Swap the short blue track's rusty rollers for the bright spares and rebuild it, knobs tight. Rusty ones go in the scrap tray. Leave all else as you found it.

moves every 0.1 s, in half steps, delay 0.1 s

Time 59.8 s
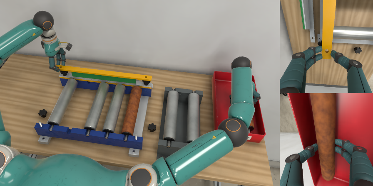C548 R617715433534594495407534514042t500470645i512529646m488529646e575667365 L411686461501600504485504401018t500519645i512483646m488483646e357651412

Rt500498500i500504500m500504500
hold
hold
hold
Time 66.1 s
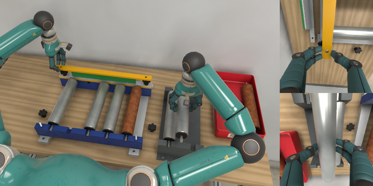C548 R536689406501600500401501514041t500472645i512530646m488530647e577657349 L411686462500600504485504401018t500519645i512483646m488483646e357651412

R373496489e468468558
R373498493498500502500
R373498497
R374498505
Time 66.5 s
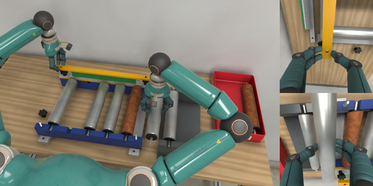C548 R509689404501600500401501515041t500472645i512530647m488530647e569650364 L411686461500600504485504401018t500519645i512483646m488483646e357651412

R375496513e429466577
R375496517e417464574
R375498517e411470571
R377498517e404476565
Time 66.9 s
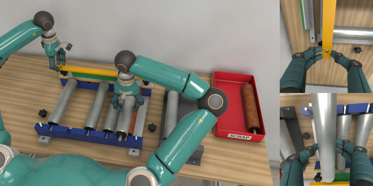C548 R479689407501600500401501515041t500472645i512530647m488530647e551643381 L411686462500600504485504401018t500519645i512483646m488483646e357651412

R377496519e398478557
R377496519500500502500e393480550
R375498519e389486542
R379500519500500502500e388492534
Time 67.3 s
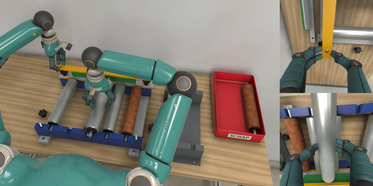C548 R456689411501600500401501515041t500472645i512530647m488530647e527639392 L411686462500600504485504401018t500519645i512483646m488483646e357651412

R383502518498500502500e390498526
R409516517494500502500e413512522
R451542516488500503500e454530523
R485552517484500503500e484540525
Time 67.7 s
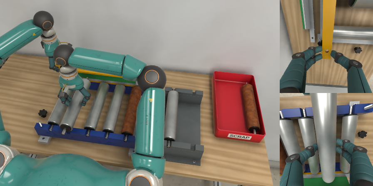C548 R436694414500600494401501515041t500472645i512530647m488530647e508642397 L411686461501600504485504401018t500519645i512483646m488483646e357651412

R501542518486500505500e501534520
R503526518490500503500
R503512520
R503502516
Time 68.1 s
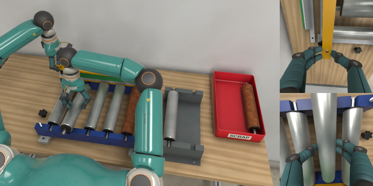C548 R436701418498599486401501515041t500472645i512530647m488530647e507648401 L411686462501600504485504401018t500519645i512483646m488483646e357651412

Rt500531488i500472491
hold
hold
hold
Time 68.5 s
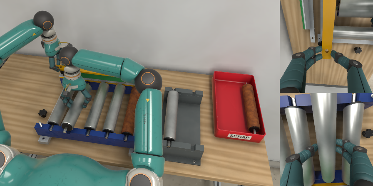C548 R437701419498599487401500515041t500471645i512529647m488530647e507648401 L411686462501600504485504401018t500519645i512483646m488483646e357651412

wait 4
R500496502500500502500
R500496504
R501498508
R503498510
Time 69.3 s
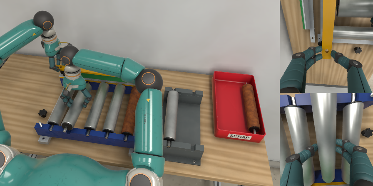C548 R437701420497599487401499515041t500471645i512529647m488530647e508648401 L411686462500600504485504401018t500519645i512483646m488483646e357651412

R503498512
R503496512
R501498510
R501498512
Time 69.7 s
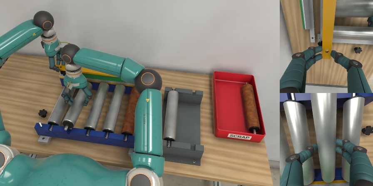C548 R437701423498599487401500515041t500471645i512529647m488530647e507649402 L411686462501600504485504401018t500519645i512483646m488483646e357651412

R503498512
R503496512
R501498510
R501498510502500500500
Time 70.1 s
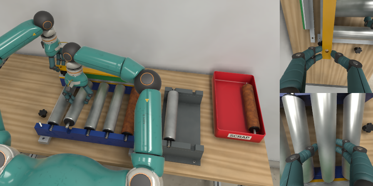C548 R437701425498599487401500515041t500471645i512529647m488530647e506650402 L411686462501600504485504401018t500519645i512483646m488483646e357651412

hold
hold
hold
R500504498506498500500
R500512496512498497500
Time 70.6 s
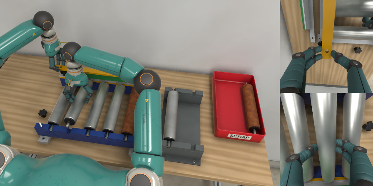C548 R437701426498599488401500515041t500471645i512529647m488529647e507650402 L411686462501600504485504401018t500519645i512483646m488483646e357651412

R500514496512500497500
R500512496512500499500e506490496
R500512498512500499500e506490496
R500510498508500499500e504492496
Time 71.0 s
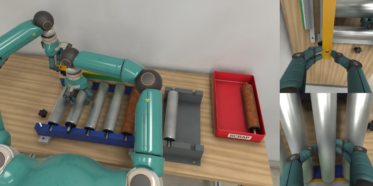C548 R438705425499600497401500514041t500471645i512529647m488529647e508648401 L411686462501600504485504401018t500519645i512483646m488483646e357651412

R500506498504500500500
hold
hold
hold
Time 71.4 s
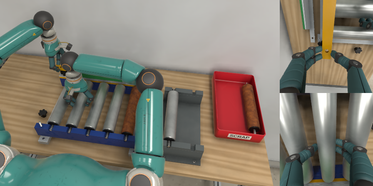C548 R437706425499600500401499514044t500469645i512530647m488530647e508648401 L411686462501600504485504401018t500518645i512483647m488483646e357651412

hold
R500502498t500517495i500486496m500486496 Lt500479491i500514495
Rt500499500i500499500m500499500
R500500500t500499500i500501500m500501500
Rt500498500i500502500m500503500
Rt500497500i500504500m500504500
hold
R500498500
R500484500t500498500
R502466498
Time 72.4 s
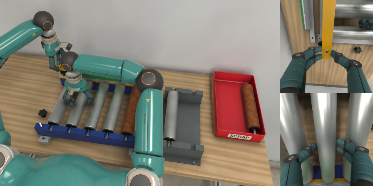C548 R437705425500600500401500514051t500466645i512534647m488534647e508648401 L411686462501600504485504401018t500518645i512483647m488483646e357651412

R508448497
R522438496
R554456492
R581482488e577488480
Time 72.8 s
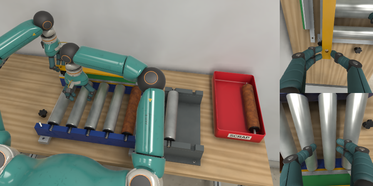C548 R443694424499600500401499514052t500465645i512534647m488534647e513644398 L411686461501600504485505401018t500518645i512483647m488483646e357651412

R597500487e591496477
R597502485e590500473
R595502485500500498500
R597504485
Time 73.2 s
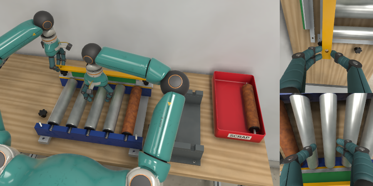C548 R464694421500600501401500514052t500465645i512534647m488534647e533643392 L411686461501600505485505401018t500518645i512483647m488483646e357651412

R597504485
R595504485e579512456
R587504486e569510455
R575502489e555510460
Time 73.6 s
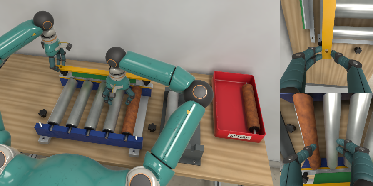C548 R484695418500600500401500514052t500465645i512534647m488534647e550646384 L411686461501600504485505401018t500518645i512483647m488483646e357651412

R556502492
R538502495
R518500499
R506500500
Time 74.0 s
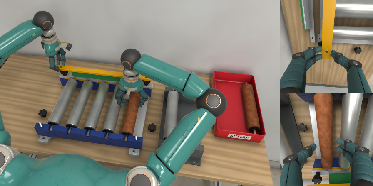C548 R493695417500600500401500514052t500465645i512534647m488534647e556648379 L411686461501600504485505401018t500518645i512483647m488483646e357651412

hold
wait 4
R498512500
R498524500
R500534500
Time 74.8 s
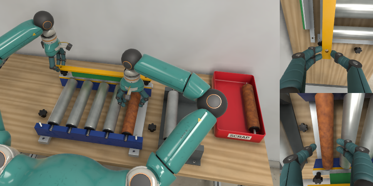C548 R493698417500600500401500514052t500465645i512534647m488534647e557649379 L411686461501600504485505401018t500518645i512483647m488483646e357651412

R500536500
R500532500
R500524500
R500512500
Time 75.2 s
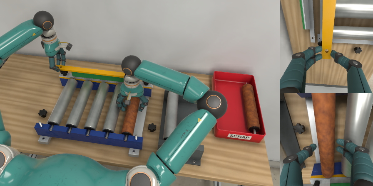C548 R493704417500600500401500514052t500465645i512534647m488534647e558652380 L411686461501600504485505401018t500518645i512483647m488483646e357651412

R500504500
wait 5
Rt500508500i500492500m500492500
Rt500503500i500497500m500497500
Rt500514497i500489498m500489498
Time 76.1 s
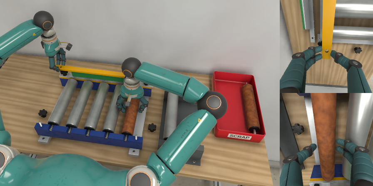C548 R493705417500600500401500514045t500469645i512531647m488531647e558652380 L411686461501600504485505401018t500518645i512483647m488483646e357651412

Rt500502500i500498500m500498500
Rt500514496i500488497m500488497
Rt500526491i500479494m500479494
Rt500532487i500474492m500474492
hold
Rt500532487i500474492m500474492
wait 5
R500494500496500500500
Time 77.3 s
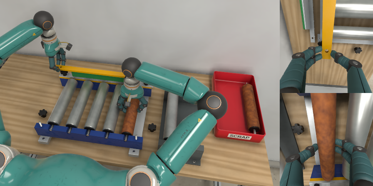C548 R493705417500600500401500514039t500472645i512529646m488528646e558652380 L411686461501600504485505401018t500518645i512483647m488483646e357651412

R500484502488500503500
R498476502484500503500
R500476502484500501500
R500478498488500501500e488490505
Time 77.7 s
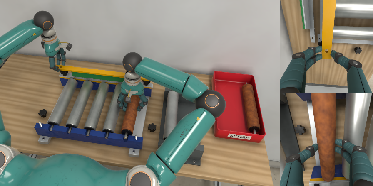C548 R493702417499599490401500514039t500472645i512529647m488528646e556652382 L411686462501600504485504401018t500518645i512483647m488483646e357651412

R497486492e496490498
R497492484e502492494
R496496476
R496496470
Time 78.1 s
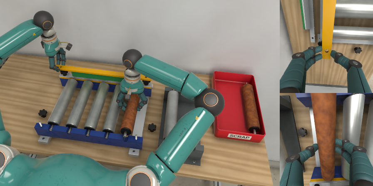C548 R492700414498599487401500514039t500472645i512529647m488528646e556651381 L411686462501600504485505401018t500518645i512483647m488483646e357651412

R496496468
R496492470
R496486474504500500500 Lt500480491i500516494
R497474482508500499500
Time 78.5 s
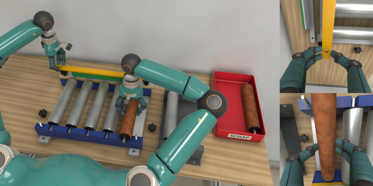C548 R492698407499599490401500514039t500472645i512529647m488528646e558650379 L411686462501600504485504401018t500518645i512483647m488483646e357651412

R497462488510500499500
R513454489512500499500
R541452485514500497500
R577462484512500497500e548500436
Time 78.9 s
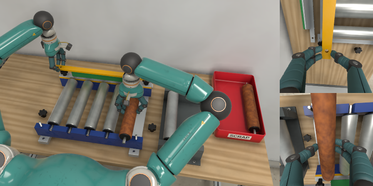C548 R495690405500600498401500514039t500472645i512529647m488529647e561647373 L411686462501600504485504401018t500518645i512483647m488483646e357651412

R607480488e561518423
R622494501e559530426
R626498519e546532439
R623496535e533528454
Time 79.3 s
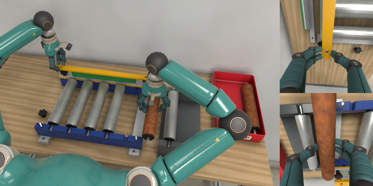C548 R523688407499600500401499514039t500472645i512529647m488528647e573652357 L411686462501600504485505401018t500518645i512483647m488483646e357651412

R621498541e522524468
R622498545500502498500e515518479
R622498547e509514489
R622498547e504508498
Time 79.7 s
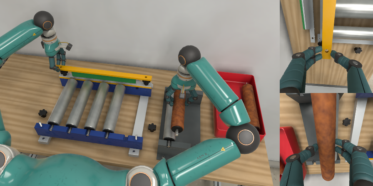C548 R549688416499600500401499515039t500472645i512529647m488528647e576657352 L411686462501600505485505401018t500518645i512483647m488483646e357651412

R620498546
R620498546
R618502546
R615508544
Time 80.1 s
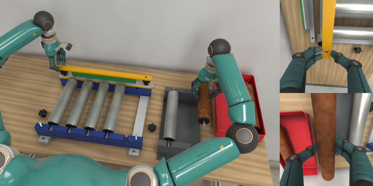C548 R572689425499600500401499515039t500472645i512529647m488528647e576658356 L411686462501600505485505401018t500518645i512483647m488483646e357651412

R609516540
R601526537
R587530532
R568526525
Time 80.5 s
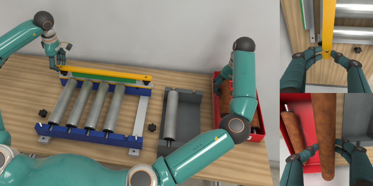C548 R594694432499600500401499515039t500472645i512529647m488528647e572660365 L412686462500600505485505401018t500518645i512483647m488483646e357651412

R547518517
R527510512
R511504507
hold
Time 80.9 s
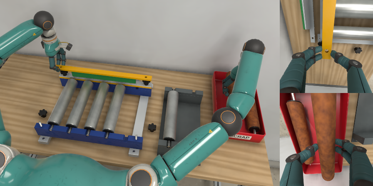C548 R601697435499600500401499515039t500472645i512529647m488528647e569661371 L411686462500600504485505401018t500518645i512483647m488483646e357651412

R498496500500500498500
hold
hold
hold
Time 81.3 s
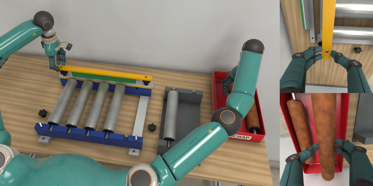C548 R601697435500600500401500515039t500472645i512529647m488528647e569661371 L411686462501600504485504401018t500518645i512483647m488483646e357651412

R498510500e503500490
R498524500e509506485
R500542500e515516481
R500554500e515516481
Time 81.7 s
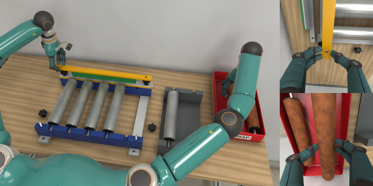C548 R601703435500600500401500515039t500472645i512529647m488528647e571663369 L411686462501600504485505401018t500518645i512483647m488483646e357651412

R500554500e513518483
R500546500502500500500
R500532500
R500522498
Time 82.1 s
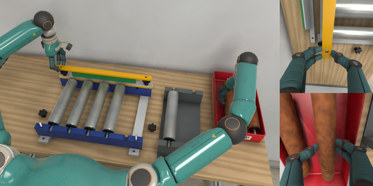C548 R601714435500600500401500515039t500472645i512529647m488528647e574666365 L412686462501600504485505401018t500518645i512483647m488483646e357651412

hold
R500500500
hold
hold
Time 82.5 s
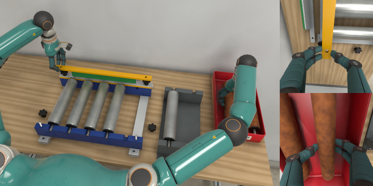C548 R601715435500600501401500515040t500472645i512529646m488529647e574667365 L411686461501600504485505401018t500518645i512483647m488483646e357651412

hold
R500502500t500517495i500486496m500486496
Rt500500501i500499500m500499500
Rt500499500i500501500m500501500
Rt500498500i500503500m500503500
Rt500497499i500504500m500504500
hold
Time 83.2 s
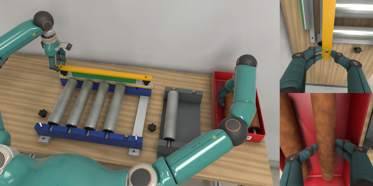C548 R601715435500600501401500515045t500469645i512531647m488531647e574667365 L411686461501600504485505401018t500518645i512483647m488483646e357651412

hold
hold
hold
hold
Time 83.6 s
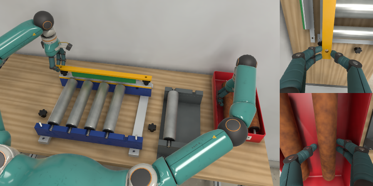C548 R601715435500600501401500515050t500467645i512534647m488534647e574667365 L411686461501600504485505401018t500518645i512483647m488483646e357651412

R500480498
R500458498
R500432500
R492416499
